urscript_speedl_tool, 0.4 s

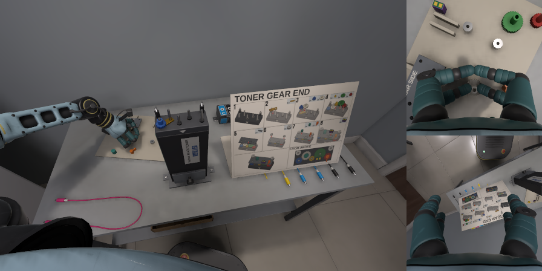R 319 103 162, 0 100 0, -97 0 25, 112, tips 19 -66 131, 19 66 131, -19 66 131, -19 -66 131. L -277 578 434, 44 88 16, 34 0 -94, 0, tips 19 6 109, 19 -7 109, -19 -12 110, -19 12 110. Base. Camera 599, 0 79 61, 100 0 0

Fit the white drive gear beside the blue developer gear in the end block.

speedl(in_tool([0.000, 0.000, 0.000, 0.00, 0.00, 0.00]), a=5) # right
rq_move(0) # right
set_thumb([0.000, 0.000, 0.000]) # right
set_index([0.000, 0.000, 0.000]) # right
set_middle([0.000, 0.000, 0.000]) # right
set_ring([0.000, 0.000, 0.000]) # right
speedl(in_tool([0.127, 0.052, -0.151, 0.00, 0.00, 0.00]), a=5) # left
rq_move(255) # left
set_thumb([0.000, 0.000, 0.000]) # left
set_index([0.000, 0.000, 0.000]) # left
set_middle([0.000, 0.000, 0.000]) # left
set_ring([0.000, 0.000, 0.000]) # left
set_base([0.000, 0.000, 0.000])
